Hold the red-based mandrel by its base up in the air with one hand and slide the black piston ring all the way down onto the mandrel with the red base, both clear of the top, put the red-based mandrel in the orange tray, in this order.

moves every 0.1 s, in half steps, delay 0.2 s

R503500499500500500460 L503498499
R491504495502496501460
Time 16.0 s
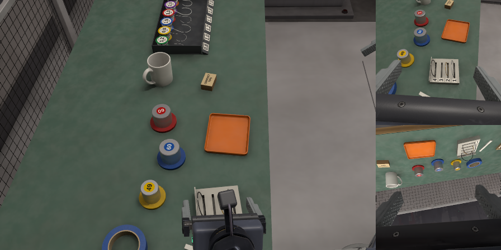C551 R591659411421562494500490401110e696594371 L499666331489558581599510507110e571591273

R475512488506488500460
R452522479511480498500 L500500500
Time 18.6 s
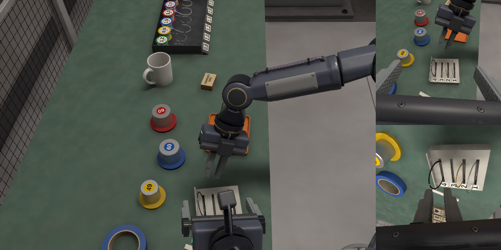C551 R495708371471587461595532500015e589633389 L499666331489558581599510507110e572591273

hold
R500496500
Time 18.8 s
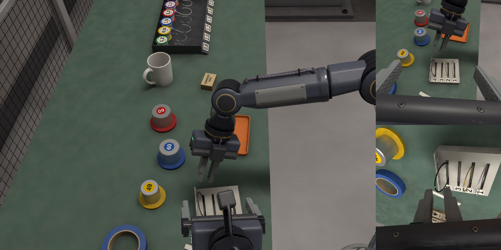C551 R491710370473588462595532506015e585641385 L499666331489558581599510507110e572591273

hold
hold
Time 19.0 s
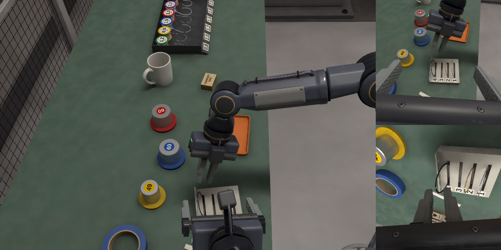C551 R491710369472588462594533507015e584642385 L499666331489558581599510507110e572591273

R498510495
R491530486
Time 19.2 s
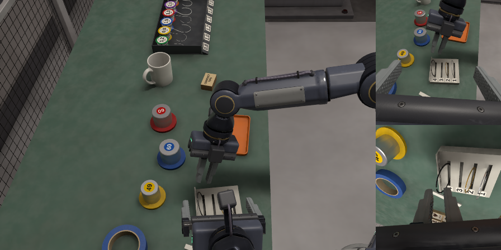C551 R491710369472588462594533506015e584642384 L499666331489558581599510507110e572591273

R486540480
R488538482
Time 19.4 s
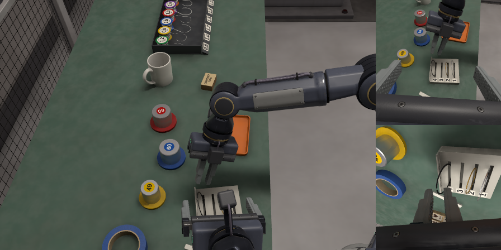C551 R490712369472588462594533506015e584643384 L499666331489558581599510507110e572591273

R492530486
R497520492
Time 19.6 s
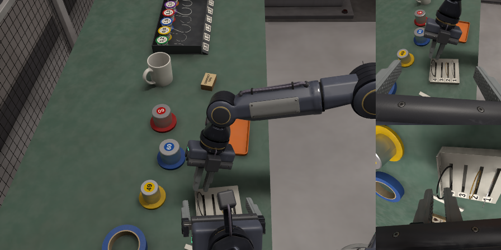C551 R488716366472588462594533506015e582648383 L499666331489558581599510507110e572591273

R502508494500500500500
R507502498499500497500
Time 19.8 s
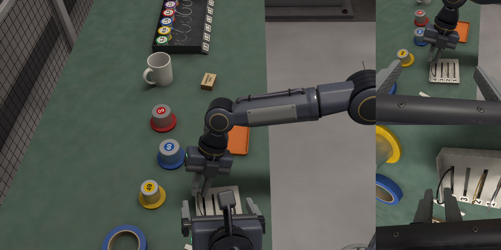C551 R487720365472588462594533506015e581651381 L499666331489558581599510507110e572591273

R513498501500500496500
R519496501500500494500
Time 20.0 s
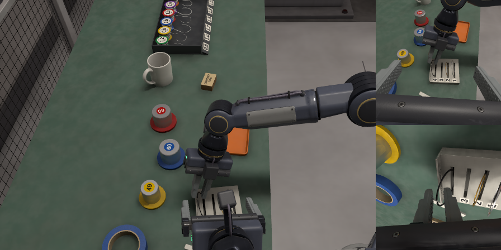C551 R487720365472588462594533506015e580652381 L499666331489558581599510507110e572591273

R523494500500500494500
R523496502500500494500
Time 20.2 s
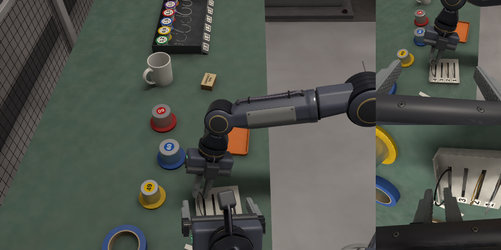C551 R488720365474589462595530506015e580652381 L499666331489558581599510507110e572591273

R521496502500500494500
R517498500
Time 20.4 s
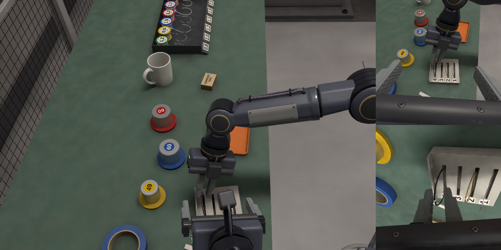C551 R491720365476590462596528506015e581650381 L499666331489558581599510507110e572591273

R511496500501500498500
hold
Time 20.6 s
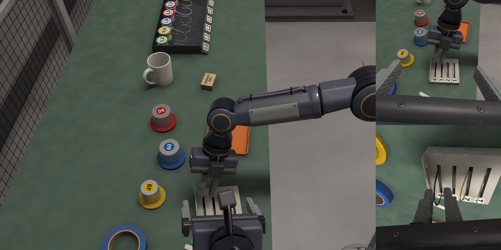C551 R492720365478590462596526506015e581649382 L499666331489558581599510507110e572591273

hold
hold
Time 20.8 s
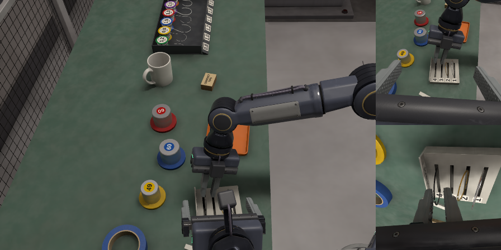C551 R493720365479590463597525506015e582648382 L499666331489558581599510507110e572591273

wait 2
R504498500
R506496500
hold
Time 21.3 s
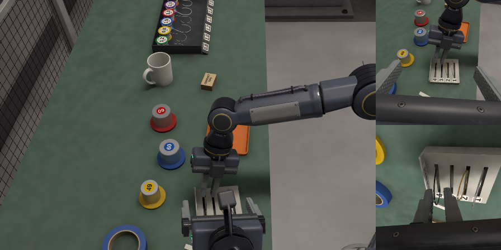C551 R493720365479590463597525506015e582648382 L499666331489558581599510507110e572591273

hold
hold
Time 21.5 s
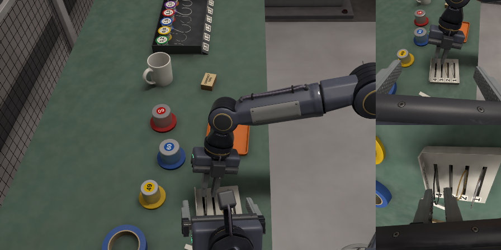C551 R494720365479590463597525506015e582647382 L499666331489558581599510507110e572591273

R503500499
R503502499
hold
R502498501
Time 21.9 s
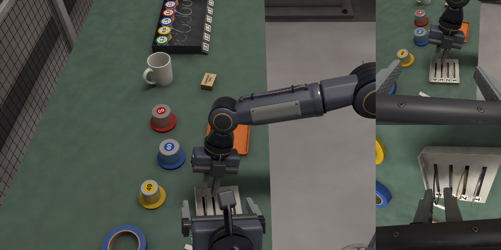C551 R494720365479590463597525506015e582647382 L499666331489558581599510507110e572591273

hold
hold
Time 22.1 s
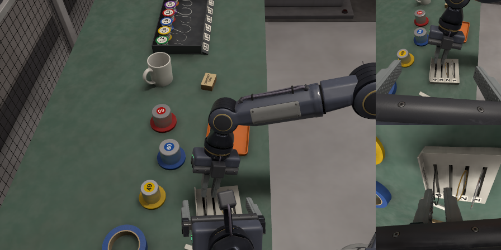C551 R493720365479590463597525506015e582647382 L499666331489558581599510507110e572591273

R503498499500500500485
hold
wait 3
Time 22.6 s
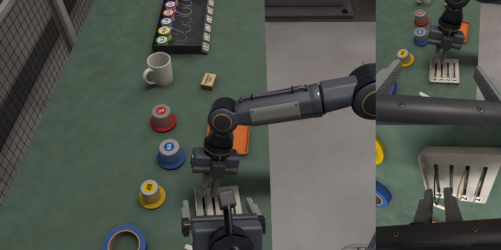C551 R493720365479590463597525506015e582648382 L499666331489558581599510507110e572591273

hold
hold
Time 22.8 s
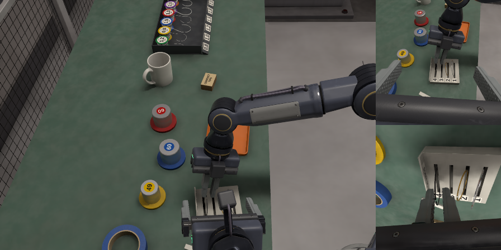C551 R493720365479590463597525506004e582648382 L499666331489558581599510507110e572591273

R504492500
R506484500
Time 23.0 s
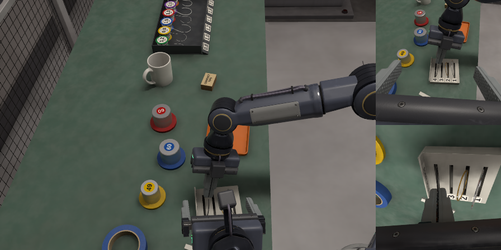C551 R493720365479590463597525506001e582648382 L499666331489558581599510507110e572591273

R508472501
R513462501
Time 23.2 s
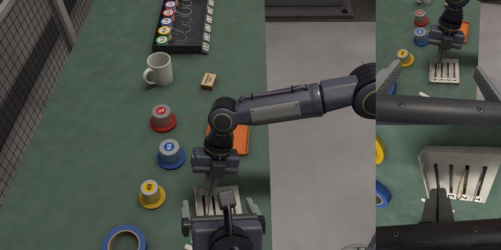C551 R494719365479590463597525506001e582647382 L499666331489558581599510507110e572591273

R517446500
R519436501
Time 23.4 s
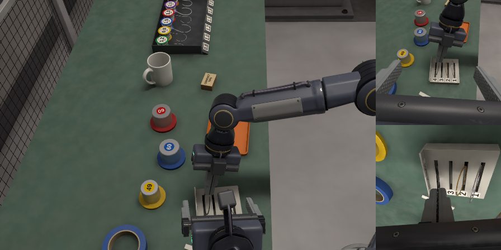C551 R494716365479590463597525506001e582645382 L499666331489558581599510507110e572591273

R519432501
R519436501
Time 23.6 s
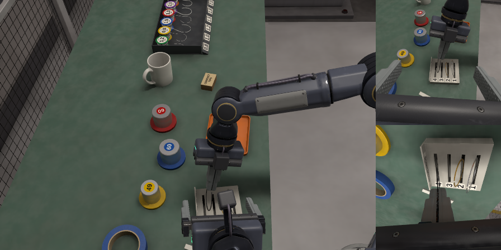C551 R496710365479590463597525506001e584640382 L499666331489558581599510507110e572591273

R515450499
R511472500
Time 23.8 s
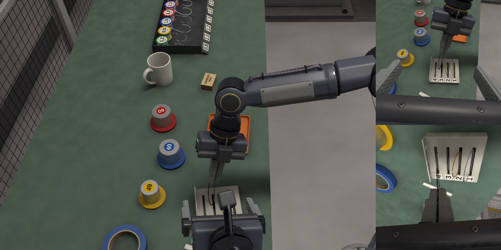C551 R498702365479590463597525506001e587635383 L499666331489558581599510507110e572591273

R506486500
hold
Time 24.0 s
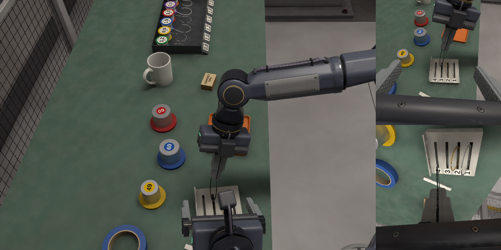C551 R499698365479590463597525506001e588632383 L499666331489558581599510507110e572591273

hold
R511494515500498506500
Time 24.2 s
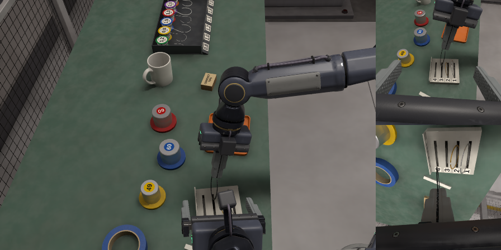C551 R499697365479590463597525506001e589631383 L499666331489558581599510507110e572591273

R521490534498496516500
R533484553494496526500 L504498501
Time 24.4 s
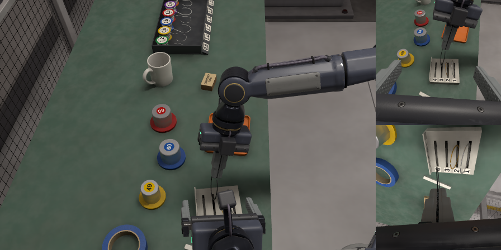C551 R499697366479590463596525507001e589631383 L499666331489558581599510507110e572591273

R541480567494496532500 L502500505500500500492
R546478576495496535500 L501504520500494500500
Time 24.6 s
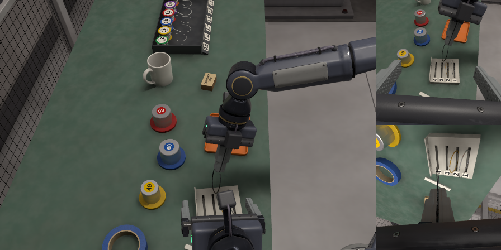C551 R502696370472588461594533508001e593627387 L499666331489558581599510506110e572591273

R547480574493494534500 L499512536500490500500
R545480573493494534500 L496522561501484498500
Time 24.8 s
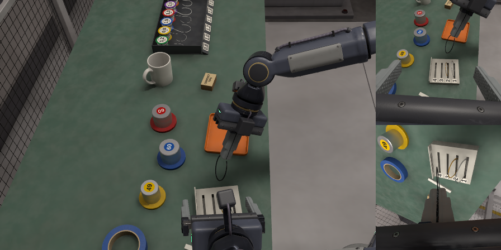C551 R506694379462583459589545508001e601620395 L499667332488558581599510507110e571591273

R546478576495496535500 L492530583501478496500
R546478576495496535500 L492532593501474496500
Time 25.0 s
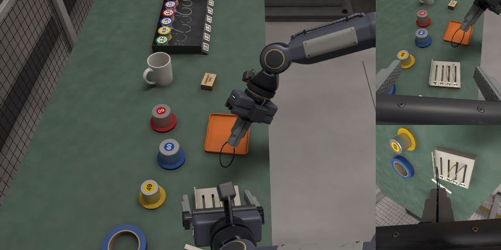C551 R510692385455578456584554509001e609617404 L499668336486558580599510510110e571591273

R548476576493494534500 L491534595501472498500
R547478574493494534500 L490534593501472498500
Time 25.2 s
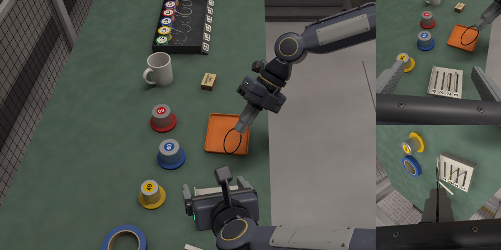C551 R516689395443568454574567509001e618617413 L497672347479558579598508521102e568592274

R545478571493494534500 L491532591501474498500
R535482554494496526500 L495524569501480498500
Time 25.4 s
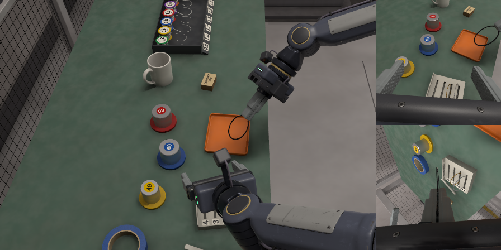C551 R521687404436559451564576508001e627619421 L495676358471558576595507531102e563593276

R525488535497498518500 L497516546501486498500
R520488527499498515500 L497514535501488498500
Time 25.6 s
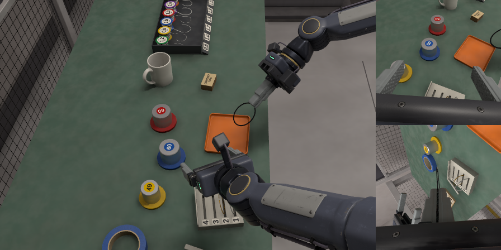C551 R524685410431552449556582508001e635623429 L494679366466558574593506537102e556595279

R518490526497496514500 L497514535501490498500
R518490531497496514500 L498514538501490498500
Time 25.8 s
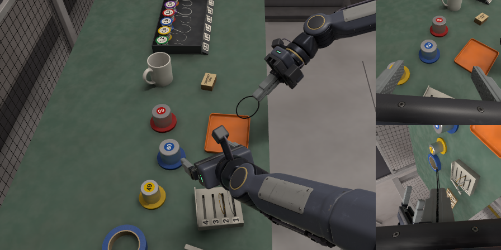C551 R528684415428545448549587507001e640625432 L494682372462558572590505543102e552596281

R523490535496498516500 L498514544500488500500
R528486539497498518500 L495516547500484500500
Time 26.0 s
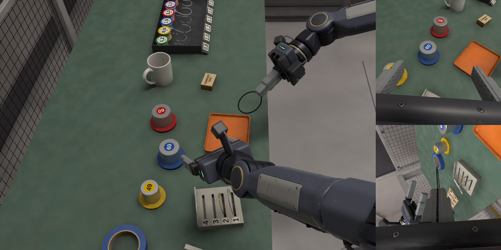C551 R529683418426541446544589507001e643628434 L493684376460559571588504547102e550596286

R529486541497498520500 L495516552501484498500
R531484546495496524500 L494522560501482498500
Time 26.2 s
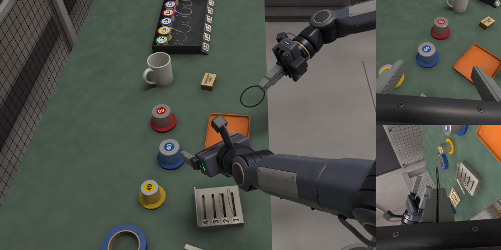C551 R532682422424535445538592506001e646630437 L493686382457559568586504551102e550596294

R541480561495496530500 L490530576501478498500e541518644
R547478572494496532500 L489534590501474498500e558534660
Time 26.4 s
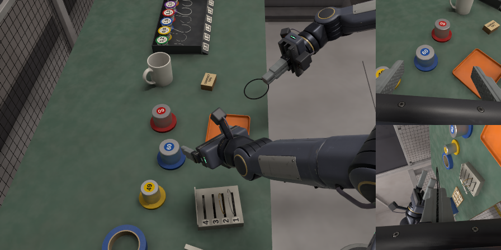C551 R535680427422528444531595505001e650633439 L492688388453559566583502556102e552596304

R548478570494494532500 L484536590501474498500e568552657
R540480556495494528500 L477540588503474499500e564570645
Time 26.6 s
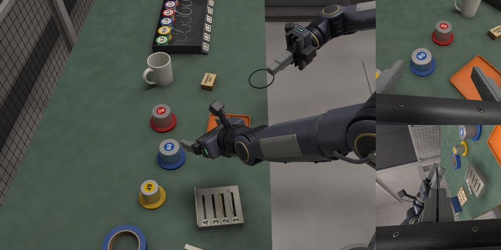C551 R538679433421521443522597504001e654639442 L491691394450560563579502561102e556597319

R528486539497498520500 L470542583503474499500e550582626
R514492518498500512500 L464546576501476498500
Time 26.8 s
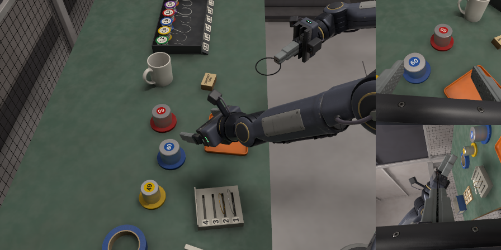C551 R545676443420507440508600502001e658645444 L488696407443560556571501570102e563602336

R505496504 L455550571501478498500
L449552566501478498500
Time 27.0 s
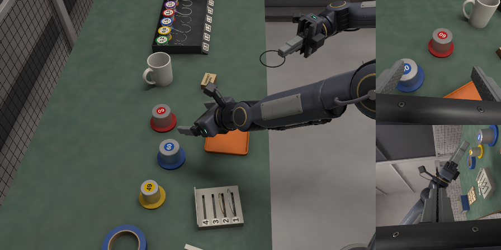C551 R547675447420501440501600500001e659649446 L484701416438560551564501577102e568611350

L449552560500478500500e475596555
L458544548502482501500e465582536
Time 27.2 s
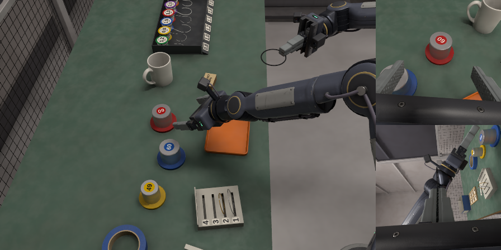C551 R548675447420500440500600500001e660650446 L479706425435560546558500582102e569621359

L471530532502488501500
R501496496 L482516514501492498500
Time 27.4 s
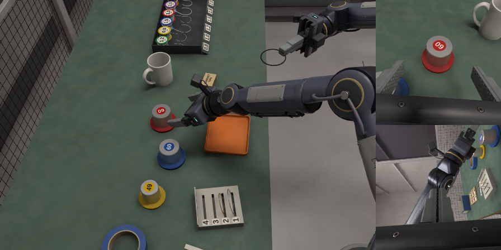C551 R547675447420500440500600500001e660650446 L474712432431560541551501586102e567631366

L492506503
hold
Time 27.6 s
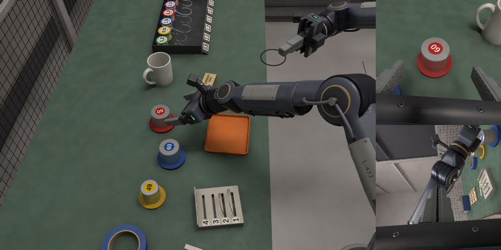C551 R547675447420500440500600500001e660650446 L471715435430560538548501588102e564638368

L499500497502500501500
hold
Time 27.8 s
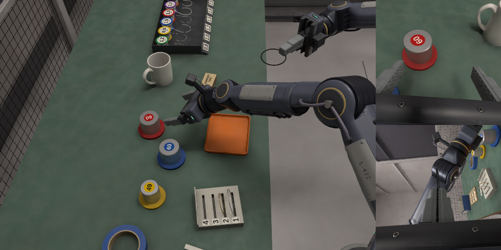C551 R548674447420500440500600500001e660650446 L471715435430561538547500588102e562639368

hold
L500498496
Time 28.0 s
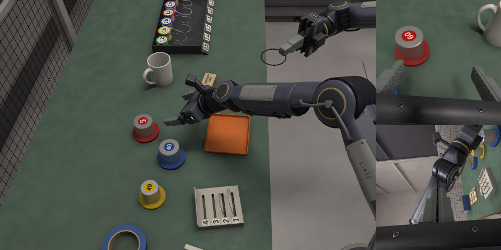C551 R548674447420500440500600500001e660650446 L471715435430560538547500588102e562639368

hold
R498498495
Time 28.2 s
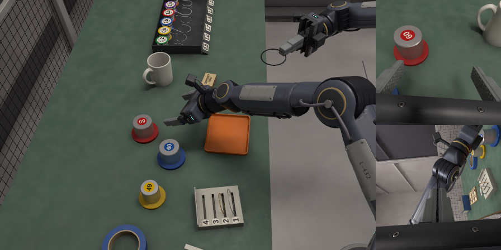C551 R548674447420500440500600500001e660650446 L471715435430560538547500588102e562639368

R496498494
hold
